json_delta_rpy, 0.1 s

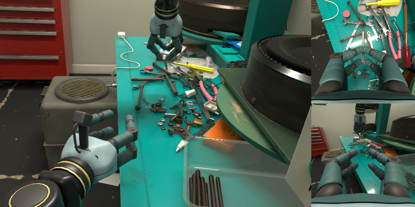R 300 130 108, 44 90 0, 90 -44 0, 23, tips 19 -20 131, 19 20 131, -19 20 131, -19 -20 131. L 443 483 136, 12 42 -90, 95 -32 -3, 0, tips 19 5 127, 19 -5 126, -19 -11 130, -19 12 130. Camera 293 -324 398, 14 87 -47, 99 -13 6

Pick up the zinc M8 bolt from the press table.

{"right": {"position": {"x": 1.3, "y": 0.3, "z": -1.1}, "rotation": {"roll": 0.0, "pitch": 0.0, "yaw": -0.2}}, "left": {"position": {"x": 0.4, "y": -3.9, "z": 6.0}, "rotation": {"roll": 0.3, "pitch": -0.4, "yaw": -5.2}, "grip": 0.02, "thumb": {"thumb_x": 0.0, "thumb_y": 3.7, "thumb_z": 2.1}, "index": {"index_x": 0.0, "index_y": -5.3, "index_z": 2.1}, "middle": {"middle_x": 0.0, "middle_y": -5.2, "middle_z": 2.5}, "ring": {"ring_x": 0.0, "ring_y": 5.3, "ring_z": 2.6}}}
